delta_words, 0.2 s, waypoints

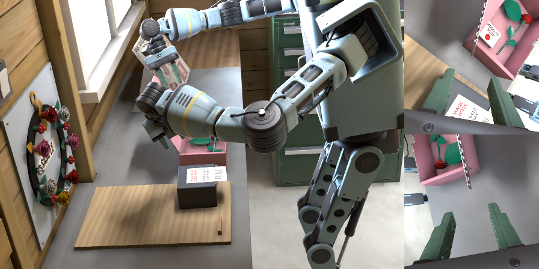R -167 745 1751, 33 85 -40, -92 38 4, 44. L -144 743 1328, 13 86 49, 87 -34 36, 44. Base. Camera 920, -4 48 87, 100 8 0

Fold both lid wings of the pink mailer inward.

R left 1 down 5 near 14 tipright 1 close 4 L left 5 down 7 away 13 tipaway 1 cw 2 tipright 1 close 4 B500500500
